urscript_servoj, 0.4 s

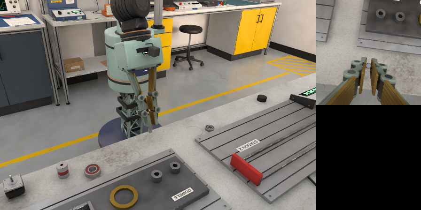R joints 28 39 113 44 13 111, 775 -330 954, 35 0 -94, 0 -100 0, 10. Torso joints 161. Camera 1328 -677 1389, -71 48 -51, 54 84 3
servoj([0.4842, 0.6860, 1.9640, 0.7669, 0.2342, 1.9345])
rq_move(240)
set_torso([0.161])

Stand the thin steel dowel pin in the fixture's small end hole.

servoj([0.4389, 0.7379, 1.7442, 0.3993, 0.3574, 2.3907])
rq_move(255)
